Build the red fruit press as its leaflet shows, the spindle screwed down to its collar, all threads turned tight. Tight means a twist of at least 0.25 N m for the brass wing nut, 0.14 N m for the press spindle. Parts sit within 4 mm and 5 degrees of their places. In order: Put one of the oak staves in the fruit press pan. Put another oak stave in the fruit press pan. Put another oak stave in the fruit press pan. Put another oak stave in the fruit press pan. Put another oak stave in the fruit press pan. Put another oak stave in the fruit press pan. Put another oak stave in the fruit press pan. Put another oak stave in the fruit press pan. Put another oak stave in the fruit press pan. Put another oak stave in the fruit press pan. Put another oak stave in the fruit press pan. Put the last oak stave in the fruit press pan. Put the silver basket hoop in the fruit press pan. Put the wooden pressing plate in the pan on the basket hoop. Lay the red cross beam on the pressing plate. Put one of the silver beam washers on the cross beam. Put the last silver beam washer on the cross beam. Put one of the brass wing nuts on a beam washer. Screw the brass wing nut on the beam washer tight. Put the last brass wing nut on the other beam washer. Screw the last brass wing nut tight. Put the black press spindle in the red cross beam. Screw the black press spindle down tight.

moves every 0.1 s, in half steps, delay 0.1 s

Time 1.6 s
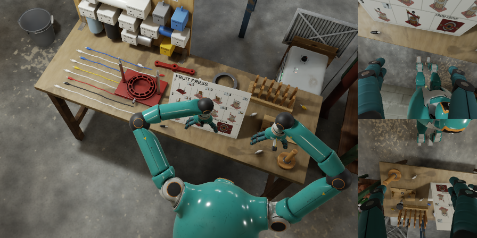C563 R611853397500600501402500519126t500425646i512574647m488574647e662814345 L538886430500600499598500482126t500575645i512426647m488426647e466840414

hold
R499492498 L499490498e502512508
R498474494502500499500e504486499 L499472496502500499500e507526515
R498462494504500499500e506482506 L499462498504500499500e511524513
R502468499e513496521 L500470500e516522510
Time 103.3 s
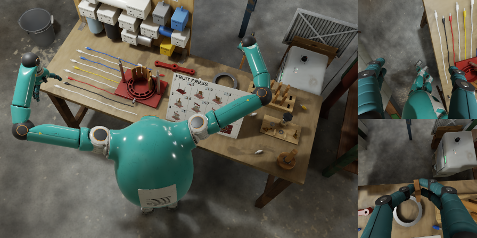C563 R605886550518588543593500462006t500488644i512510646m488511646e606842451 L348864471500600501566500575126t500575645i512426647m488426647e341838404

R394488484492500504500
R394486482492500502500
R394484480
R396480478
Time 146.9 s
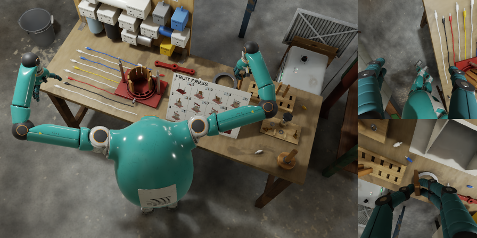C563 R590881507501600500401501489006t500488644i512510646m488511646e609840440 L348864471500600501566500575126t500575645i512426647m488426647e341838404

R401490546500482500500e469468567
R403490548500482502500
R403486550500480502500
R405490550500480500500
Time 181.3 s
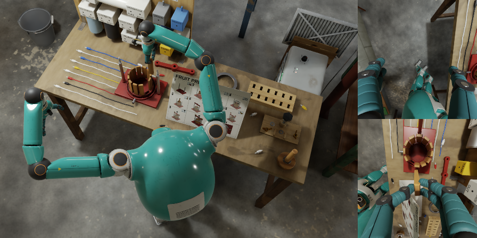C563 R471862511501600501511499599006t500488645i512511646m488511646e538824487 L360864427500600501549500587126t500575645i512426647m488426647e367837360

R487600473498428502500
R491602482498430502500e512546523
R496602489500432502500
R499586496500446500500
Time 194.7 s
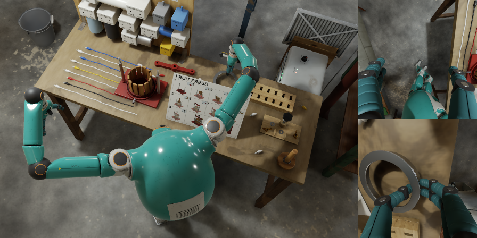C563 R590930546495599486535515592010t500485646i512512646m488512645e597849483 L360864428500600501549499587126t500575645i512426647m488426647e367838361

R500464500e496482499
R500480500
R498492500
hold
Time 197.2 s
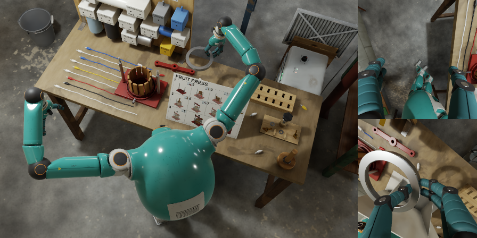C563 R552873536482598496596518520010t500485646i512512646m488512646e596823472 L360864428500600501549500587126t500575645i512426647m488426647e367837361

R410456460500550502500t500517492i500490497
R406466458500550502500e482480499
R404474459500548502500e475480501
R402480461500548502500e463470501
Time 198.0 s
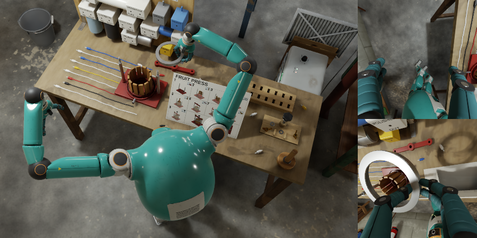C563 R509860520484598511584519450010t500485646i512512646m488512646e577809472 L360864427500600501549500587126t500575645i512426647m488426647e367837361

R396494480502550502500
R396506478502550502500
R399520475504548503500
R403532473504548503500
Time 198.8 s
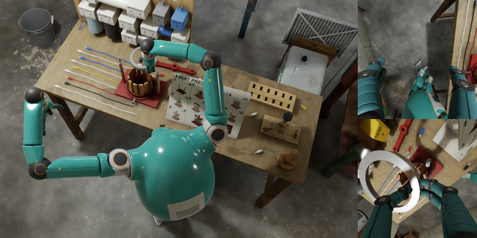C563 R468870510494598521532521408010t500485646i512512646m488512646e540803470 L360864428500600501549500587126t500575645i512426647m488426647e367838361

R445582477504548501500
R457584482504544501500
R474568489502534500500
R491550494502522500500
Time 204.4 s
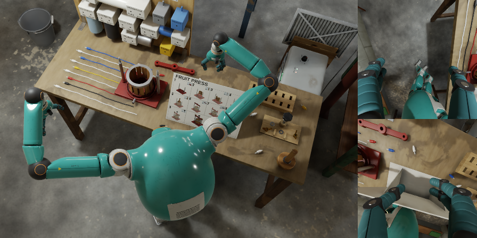C563 R558871510495600500599505510050t500466646i512533647m488533646e611828461 L360864428500600501549499587126t500575645i512426647m488426647e367837360

R604516487501452496500
R605516485501452496500
R605518485501452496500
R605520485501452496500
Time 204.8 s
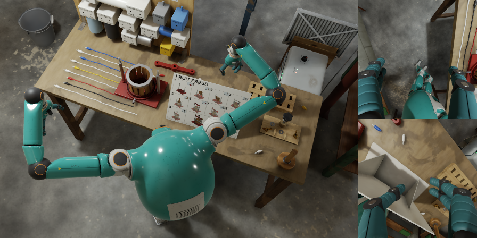C563 R584875507498600499588502548050t500466646i512533647m488533646e623841448 L360864427500600501549499587126t500575645i512426647m488426647e367837360

R605522485501450496500
R602526487502452498500
R602532489502462498500e520524451
R600538490500472498500e513508452
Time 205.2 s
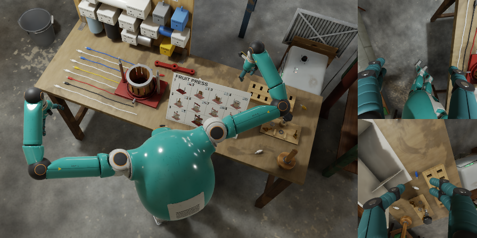C563 R607881504499600500567501574050t500466646i512533647m488533646e629849438 L360864428500600501549499587126t500575645i512426647m488426647e367837360

R591540493500484498500e508496457
R580538495
R558530497
R537522499
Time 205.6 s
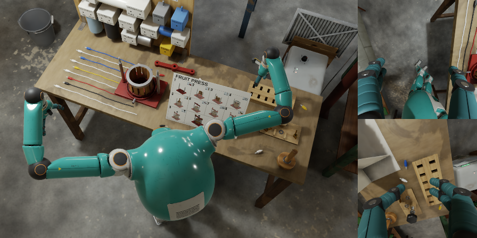C563 R625889502500600500561500579050t500466646i512533647m488533646e630849430 L360863427500600501549499587126t500575645i512426647m488426647e367838361

R518512501
hold
hold
hold
hold
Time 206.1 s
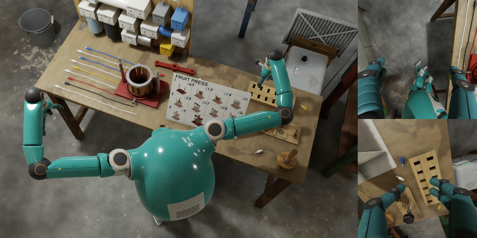C563 R627891502500600500562500579050t500466646i512533647m488533646e630849430 L360864428500600501549499587126t500575645i512426647m488426647e367838361

hold
hold
R500498502
hold
R500500500
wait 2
B501501494
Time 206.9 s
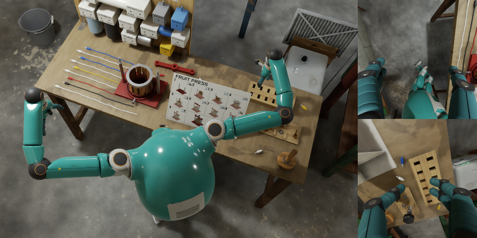C563 R627891503500600500562500579050t500466646i512533647m488533646e630849430 L360864428500600501549499587126t500575645i512426647m488426647e367838361

B501503483
B502505470
B503507459
B505508449
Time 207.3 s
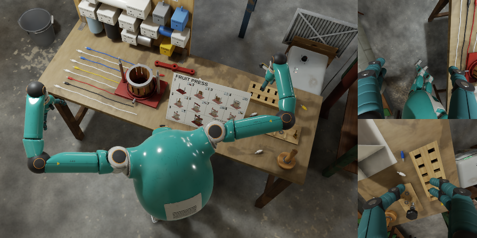C563 R634891492500600500568500573050t500466646i512533647m488533646e632849420 L362864439500600501556499583126t500575645i512426647m488426647e363838372

B505509440
B506510434
B506512428
B506512425
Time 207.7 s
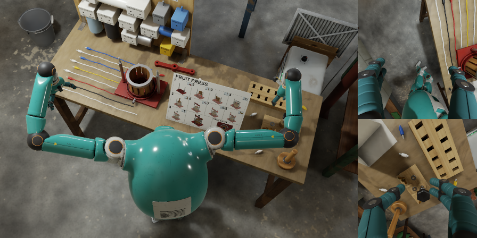C563 R646891469500600500579500561050t500466646i512533647m488533646e632849401 L369864463500600501569500572126t500575645i512426647m488426647e360838392

B506512424
B507512425
B507512427
B506511432
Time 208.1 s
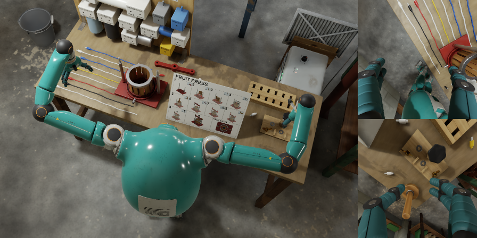C563 R656891430500600500592500539050t500466646i512533647m488533646e624849365 L387864496500600500585500552126t500575645i512426647m488426647e360838434

B505510438
B504508447
B504506457
B503505467
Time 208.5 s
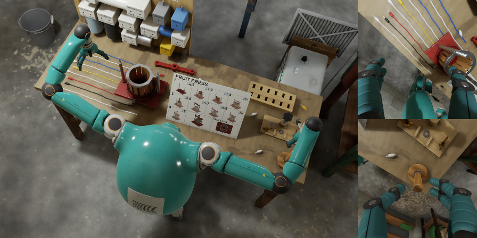C563 R657891407500600500597500524050t500466646i512533647m488533646e616849349 L401864512500600500592500539126t500575645i512426647m488426647e365838453

B502504479
B500502491
hold
hold
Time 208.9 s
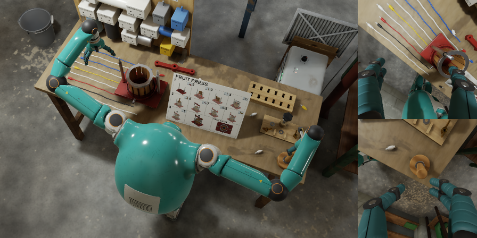C563 R657891399500600500598500519050t500466646i512533647m488533646e612849342 L406864518500600500594500534126t500575645i512426647m488426647e368838463

hold
hold
hold
hold
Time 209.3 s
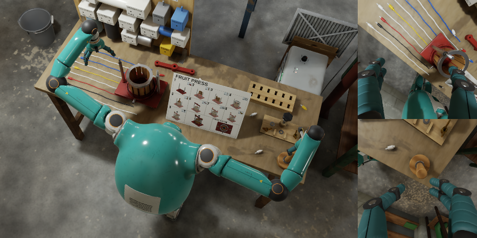C563 R657891399500600500598500519050t500466646i512533647m488533646e612849342 L407864518500600500594499534126t500575645i512426647m488426647e368838463

hold
R501484502
R503474505500498500500
R500496504
R499524503
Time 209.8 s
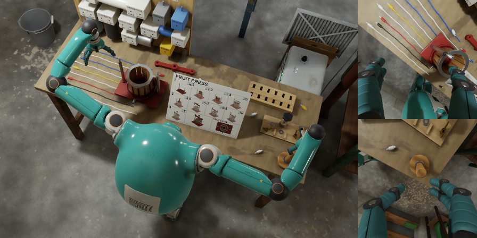C563 R657887399500600500598500520050t500466646i512533647m488533646e612848343 L406864518500600501594499534126t500575645i512426647m488426647e368838463

R500524500
hold
hold
R500500500
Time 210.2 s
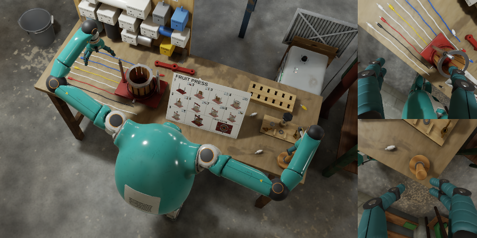C563 R657891399500600500598500520050t500466646i512533647m488533646e612848342 L406864518500600501594499534126t500575645i512426647m488426647e368838463

R501502502
R507514512
R511528523500498500500
R510538522
R505540513
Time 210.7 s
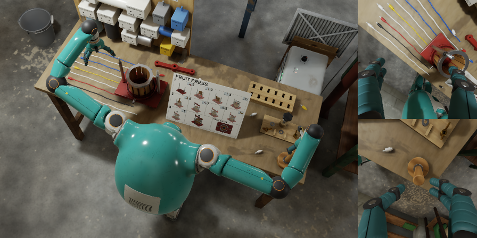C563 R659895403500600500598500521050t500466646i512533647m488533646e613848344 L406864518500600501594499534126t500575645i512426647m488426647e368838463

R501536506
R500530500
R500518500
R500506500501500502500
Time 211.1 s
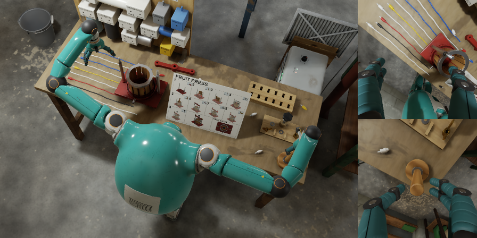C563 R659903404500600500598500521050t500466646i512533647m488533646e614847345 L407864518500600501594499534126t500575645i512426647m488426647e368838463

hold
Rt500505500i500496500m500496500
Ri500495500m500495500
Rt500506500i500495500
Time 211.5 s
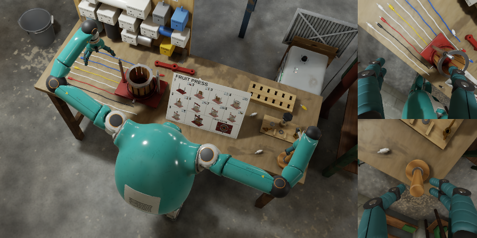C563 R659903404500600500598500521045t500469646i512531647m488530647e614847345 L407864518500600501594499534126t500575645i512426647m488426647e368838463

Rt500506500i500495500m500495500
Rt500506500i500495500m500495500
Rt500506500i500495500m500495500
Rt500506500i500495500m500495500
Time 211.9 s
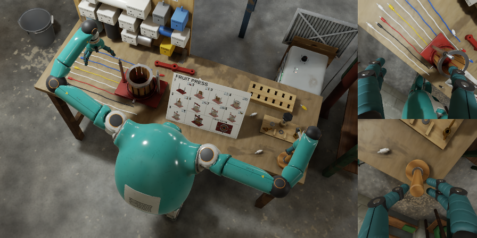C563 R659903404500600500598500521033t500475646i512525647m488525646e614847345 L407864518500600501594499534126t500575645i512426647m488426647e368838463

Rt500506500i500495500m500495500
Rt500506500i500495500m500495500
Rt500501499i500495500m500495500
Rt500499499i500495500m500495500
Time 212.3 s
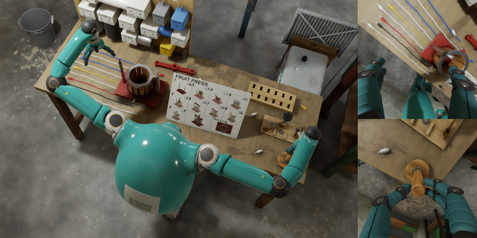C563 R659903404500600500598500521023t500480646i512520647m488520647e614847345 L406864518500600501594499534126t500575645i512426647m488426647e368838463

Ri500494500m500495500
Ri500494500m500495500
Rt500502500i500499500m500499500
Rt500513496i500492497m500492497
Rt500524490i500484492m500485493
Rt500530485i500478489m500478490
hold
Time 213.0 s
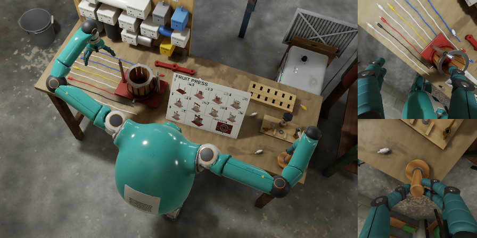C563 R659903404500600500598500521018t500480645i512515646m488515646e614847345 L407864518500600501594499534126t500575645i512426647m488426647e368838463

Ri500477490
Rt500528486m500478490
hold
R500494500e502508499
R500476500
R501452502500502500500
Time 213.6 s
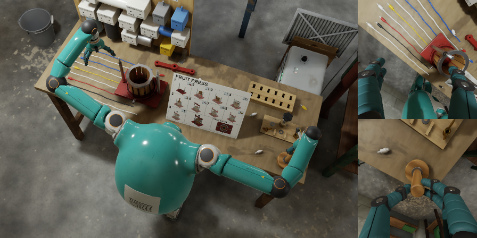C563 R659902404500600500598500521018t500481645i512515647m488515646e614848345 L407863518500600501594499534126t500575645i512426647m488426647e368838463

R498428513499510498500
R496412528499520498500
R492410549500528500500
R485416565500530500500
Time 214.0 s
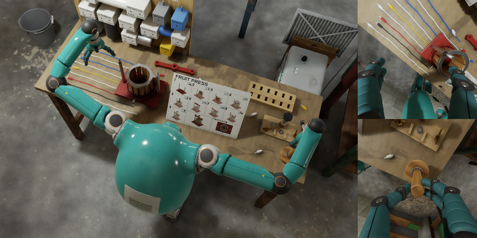C563 R659886408500600500599500510018t500481645i512515647m488515646e615846348 L407864518500600501594499534126t500575645i512426647m488426647e368838463

R476420574498530501500
R467424575498530501500
R456428572500530500500
R450430564500530500500
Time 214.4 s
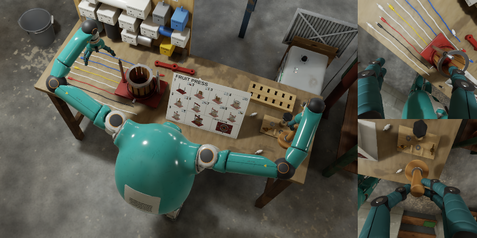C563 R651867426500600500599500484018t500481645i512515647m488515646e619838366 L407864518500600500594500534126t500575645i512426647m488426647e368838463

R454442548500524500500
R463458536500518500500e491468528
R468464528500516500500e489464520
R462454529500518500500e486458524
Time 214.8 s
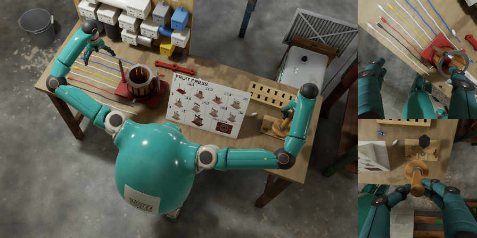C563 R644859434499600500596501471018t500481645i512515647m488515646e619834372 L407864518500600500594500534126t500575645i512426647m488426647e368838463

R448444538500522500500e482452529
R435442547500526500500e477446536
R425436553502530499500e472442539
R423440554500530500500e470446543
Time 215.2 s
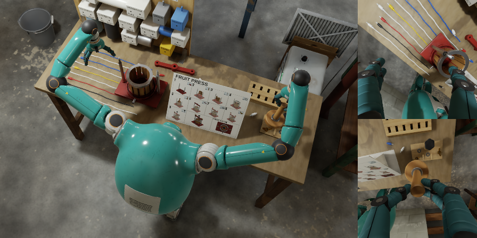C563 R632847443500600500589500454018t500481645i512515647m488515646e615824378 L407864518500600500594500534126t500575645i512426647m488426647e368838463

R421442555500530500500e467446550
R419450556500530500500e463450552
R418456562500530500500e460454554
R419462564500530500500e457458558
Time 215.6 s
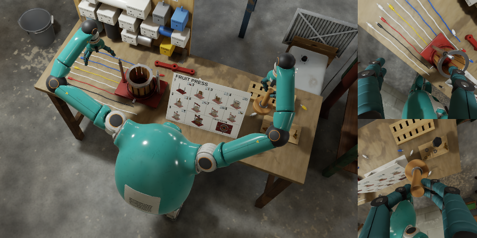C563 R612834457500600500574500433018t500481645i512515647m488515646e605810392 L407864518500600500594500534126t500575645i512426647m488426647e368838463

R418468566500530500500e450460557
R417478567500532500500
R411480566500532500500
R409482563501530502500
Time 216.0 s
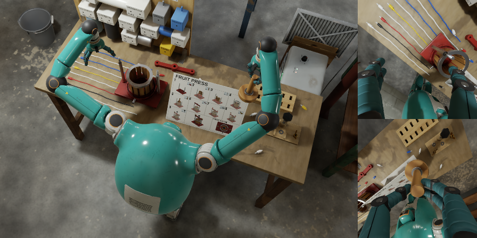C563 R596829470500600500558500419018t500481645i512515647m488515646e597804402 L407864518500600500594500534126t500575645i512426647m488426647e368838463

R408486556503530501500
R404490549502530499500e440478544
R398488539500530500500e434476538
R393486528500530500500
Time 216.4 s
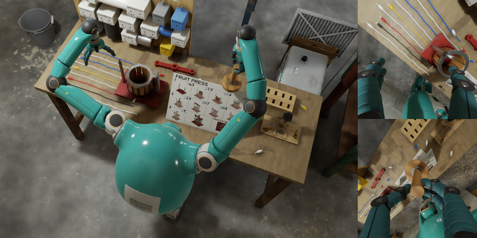C563 R572826483500600500536500407018t500481645i512515647m488515646e581797416 L407864518500600500594500534126t500575645i512426647m488426647e368838463

R392486517500530500500
R394486509500530500500
R402486502500524500500
R416488498501516502500
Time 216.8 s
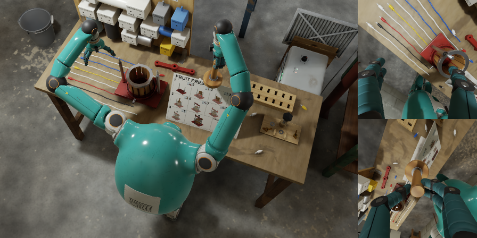C563 R548823486501600500515500401018t500481645i512515647m488515646e568794420 L407864518500600501594500534126t500575645i512426647m488426647e368838463

R439492499501510502500
R462494499
R483496498500500500500
hold
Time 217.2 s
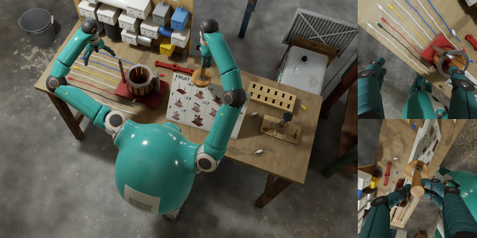C563 R539822485500600500511500401018t500481645i512515647m488515646e563793421 L407864518500600500594499534126t500575645i512426647m488426647e368838463

hold
hold
hold
B500501503
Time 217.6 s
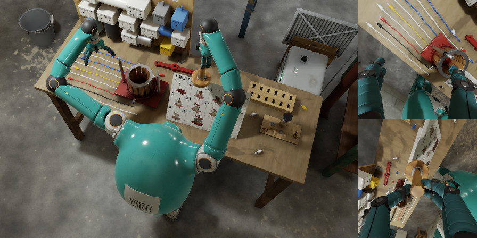C563 R539822485500600500511500401018t500481645i512515647m488515646e563793421 L407864518500600500594499534126t500575645i512426647m488426647e368838463

B501502513
B503505526
B505508540
B505510551
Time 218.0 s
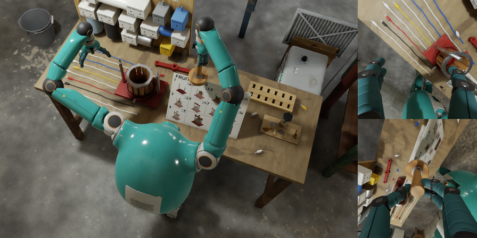C563 R531822491500600500519500402018t500481645i512515647m488515646e559793429 L396863513500600501591500541126t500575645i512426647m488426647e362838456

B506512560
Rt500527487i500476489 B507513568
B507514572
B507514574
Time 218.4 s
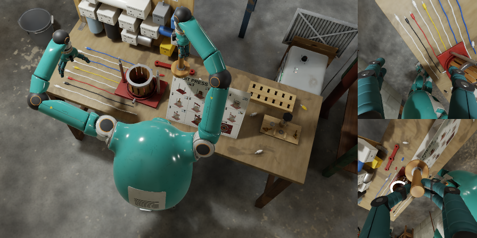C563 R509821501500600500535500406018t500481645i512515647m488515646e550793442 L373864500500600501583499556126t500575645i512426647m488426647e351838441

B507514572
B507513569
B506512561
B505510552
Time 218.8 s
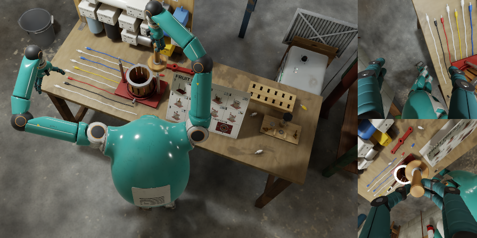C563 R477822509500600500556500417018t500481645i512515647m488515646e528793463 L345864476500600501568499574126t500575645i512426647m488426647e337838409

B504508542
B503506529
R502498500 B502503515
Re498496494
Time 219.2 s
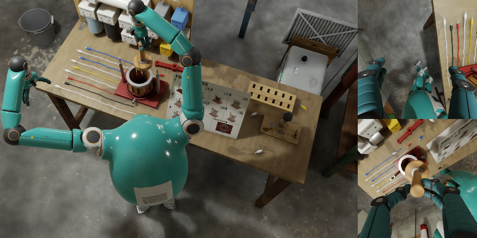C563 R464822510500600500564500423018t500481645i512515647m488515646e520793469 L336864465500600501561499580126t500575645i512426647m488426647e334838398

hold
hold
hold
hold
